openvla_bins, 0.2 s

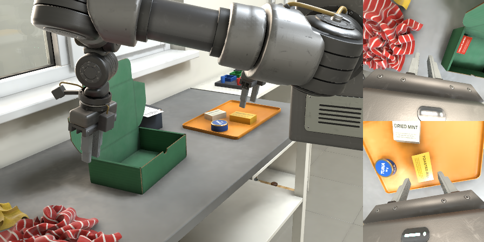R 238 -71 1542, -13 89 45, 58 -29 76, 70. L -206 75 980, -15 89 42, 45 -32 83, 21. Base. Camera 547, -4 -94 -34

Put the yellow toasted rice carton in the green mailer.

128 145 135 129 128 128 162 128 128 128 128 128 128 49 128 128 128
